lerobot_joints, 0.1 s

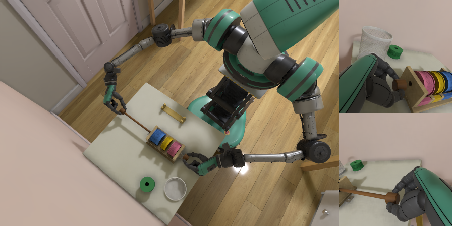R joints 62 57 -47 58 131 -58 -18, 631 -343 955, 1 79 -61, 98 11 16, 11, tips 15 28 124, 15 63 125, 7 45 63, -10 43 56, -20 37 56. L joints 56 54 -60 107 -132 21 -97, 585 62 951, 17 -85 -50, -98 -12 -13, 11, tips 16 -29 124, 16 -65 125, 7 -45 63, -10 -43 56, -22 -41 51. Torso joints 229. Camera 738 100 1885, -26 -25 -93, -68 73 -1
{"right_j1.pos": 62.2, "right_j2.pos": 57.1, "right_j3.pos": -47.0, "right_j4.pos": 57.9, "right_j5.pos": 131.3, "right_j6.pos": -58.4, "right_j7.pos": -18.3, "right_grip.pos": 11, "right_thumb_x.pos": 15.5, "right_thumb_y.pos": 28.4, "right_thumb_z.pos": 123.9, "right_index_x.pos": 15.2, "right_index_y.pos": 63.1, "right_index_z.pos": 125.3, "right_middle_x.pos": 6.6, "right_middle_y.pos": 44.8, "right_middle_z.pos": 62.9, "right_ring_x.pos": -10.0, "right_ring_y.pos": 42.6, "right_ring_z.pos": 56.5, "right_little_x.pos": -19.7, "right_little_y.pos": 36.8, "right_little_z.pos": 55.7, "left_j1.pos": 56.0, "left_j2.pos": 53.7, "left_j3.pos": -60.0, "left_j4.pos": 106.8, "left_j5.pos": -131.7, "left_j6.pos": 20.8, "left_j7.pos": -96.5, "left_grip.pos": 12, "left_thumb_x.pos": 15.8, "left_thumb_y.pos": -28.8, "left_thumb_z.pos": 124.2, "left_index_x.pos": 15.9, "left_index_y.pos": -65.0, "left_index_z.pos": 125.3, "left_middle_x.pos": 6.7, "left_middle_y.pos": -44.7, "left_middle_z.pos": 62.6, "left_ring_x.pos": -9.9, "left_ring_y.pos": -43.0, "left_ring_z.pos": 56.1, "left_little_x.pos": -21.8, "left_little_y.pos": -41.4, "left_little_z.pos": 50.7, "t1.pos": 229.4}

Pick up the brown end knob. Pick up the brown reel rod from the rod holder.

{"right_j1.pos": 61.7, "right_j2.pos": 57.4, "right_j3.pos": -46.9, "right_j4.pos": 59.2, "right_j5.pos": 131.2, "right_j6.pos": -57.6, "right_j7.pos": -17.7, "right_grip.pos": 0, "right_thumb_x.pos": 19.3, "right_thumb_y.pos": 63.0, "right_thumb_z.pos": 108.2, "right_index_x.pos": 22.3, "right_index_y.pos": 27.6, "right_index_z.pos": 107.3, "right_middle_x.pos": 6.6, "right_middle_y.pos": 44.8, "right_middle_z.pos": 62.8, "right_ring_x.pos": -10.2, "right_ring_y.pos": 42.8, "right_ring_z.pos": 56.0, "right_little_x.pos": -18.9, "right_little_y.pos": 36.9, "right_little_z.pos": 56.0, "left_j1.pos": 56.0, "left_j2.pos": 53.7, "left_j3.pos": -60.0, "left_j4.pos": 106.8, "left_j5.pos": -131.7, "left_j6.pos": 20.8, "left_j7.pos": -96.5, "left_grip.pos": 0, "left_thumb_x.pos": 17.1, "left_thumb_y.pos": -39.9, "left_thumb_z.pos": 121.2, "left_index_x.pos": 17.3, "left_index_y.pos": -53.3, "left_index_z.pos": 122.2, "left_middle_x.pos": 6.7, "left_middle_y.pos": -44.7, "left_middle_z.pos": 62.5, "left_ring_x.pos": -10.1, "left_ring_y.pos": -42.4, "left_ring_z.pos": 55.9, "left_little_x.pos": -21.5, "left_little_y.pos": -41.4, "left_little_z.pos": 50.6, "t1.pos": 229.3}
